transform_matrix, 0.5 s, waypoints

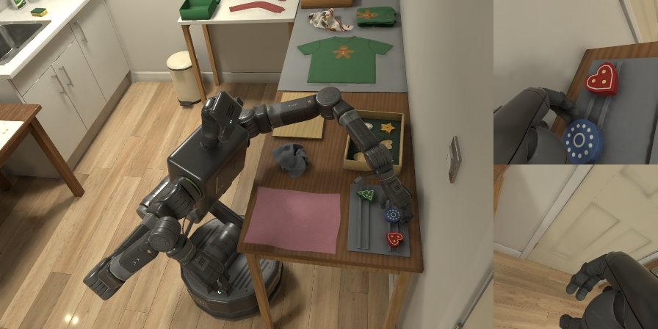R 388 -390 189, 0 0 -100, 100 8 0, 25, tips 15 26 125, 24 67 126, 6 67 125, -10 40 66, -21 39 59. L 704 179 32, 0 0 -100, -94 35 0, 72, tips 15 -3 125, 24 -90 126, 6 -90 125, -10 -41 66, -22 -39 60. Base. Camera 889 -725 1232, -47 52 -72, 82 55 -14
right matrix: -0.080 0.997 -0.002 0.388 0.997 0.080 -0.002 -0.390 -0.002 -0.002 -1.000 0.189; gripper: 0.025; thumb: 0.015 0.026 0.125; index: 0.024 0.067 0.126; middle: 0.006 0.067 0.125; ring: -0.010 0.040 0.066; little: -0.021 0.039 0.059
left matrix: -0.345 -0.938 0.002 0.704 -0.938 0.345 0.003 0.179 -0.004 -0.001 -1.000 0.032; gripper: 0.072; thumb: 0.015 -0.003 0.125; index: 0.024 -0.090 0.126; middle: 0.006 -0.090 0.125; ring: -0.010 -0.041 0.066; little: -0.022 -0.039 0.060
base: 0.000 0.000 0.000

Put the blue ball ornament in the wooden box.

right gripper: 0.026; thumb: 0.015 0.027 0.124; ring: -0.010 0.040 0.065
left gripper: 0.058; thumb: 0.015 -0.010 0.125; index: 0.024 -0.083 0.126; middle: 0.006 -0.081 0.125; little: -0.021 -0.039 0.060
